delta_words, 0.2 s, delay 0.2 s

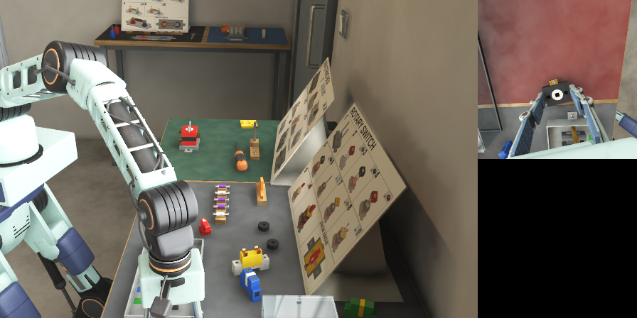R -93 656 591, 0 100 0, -98 0 -22, 57. Base. Camera 681, 1 45 89, 100 -2 0

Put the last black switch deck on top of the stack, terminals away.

R up 19 tipaway 0 close 9 B500500500
